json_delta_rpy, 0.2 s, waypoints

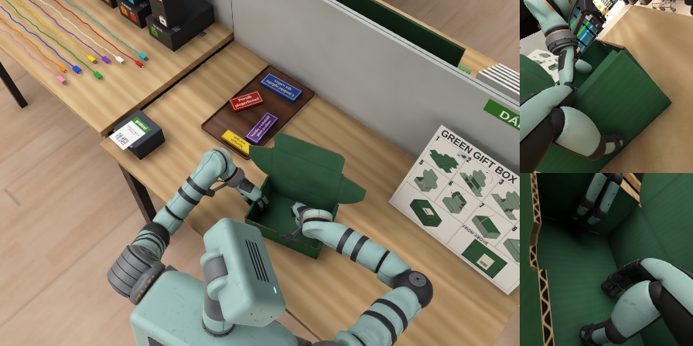R 499 16 15, 0 0 -100, 73 69 0, 48, tips 12 9 105, 17 70 105, 3 69 105. L 480 148 27, 1 -22 -98, -6 97 -22, 9, tips 13 -29 104, 18 -50 104, 3 -51 104. Base. Camera -116 -202 1356, 45 26 -85, 48 -88 -1

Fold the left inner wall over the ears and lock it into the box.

{"right": {"position": {"x": -0.6, "y": -1.2, "z": -9.4}, "rotation": {"roll": 0.0, "pitch": 0.2, "yaw": 0.1}, "grip": 0.62, "thumb": {"thumb_x": 1.0, "thumb_y": -0.5, "thumb_z": 0.3}, "index": {"index_x": 0.0, "index_y": 0.6, "index_z": 0.1}, "middle": {"middle_x": 0.1, "middle_y": 1.5, "middle_z": 0.8}}, "left": {"position": {"x": 0.3, "y": -0.5, "z": -12.4}, "rotation": {"roll": 0.1, "pitch": 0.2, "yaw": 0.0}, "grip": 0.01, "thumb": {"thumb_x": 1.1, "thumb_y": -12.5, "thumb_z": -4.6}, "index": {"index_x": -0.8, "index_y": 5.5, "index_z": -2.1}, "middle": {"middle_x": 0.1, "middle_y": 3.3, "middle_z": -1.0}}, "base": {"forward": 0.0, "left": -0.1, "turn_left": 0.0}}
